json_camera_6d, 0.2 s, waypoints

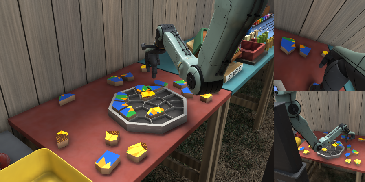R 71 -98 1314, 0 89 46, -28 -44 85, 40, tips 19 15 148, 20 97 150, 8 52 89, -13 48 80. Base. Camera 606, 0 -88 -47
{"arm": {"position": [0.071, -0.098, 1.314], "rotation": [-0.961, 0.125, -0.246, -0.276, -0.443, 0.853], "gripper": 0.040, "thumb": [0.019, 0.015, 0.148], "index": [0.020, 0.097, 0.150], "middle": [0.008, 0.052, 0.089], "ring": [-0.013, 0.048, 0.080]}, "base": [0.000, 0.000, 0.000]}

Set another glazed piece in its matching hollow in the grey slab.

{"arm": {"position": [0.068, -0.100, 1.347], "rotation": [-0.962, 0.125, -0.244, -0.274, -0.452, 0.849], "gripper": 0.040, "thumb": [0.019, 0.015, 0.148], "index": [0.020, 0.097, 0.150], "middle": [0.007, 0.052, 0.090], "ring": [-0.013, 0.048, 0.080]}, "base": [0.000, 0.000, 0.000]}
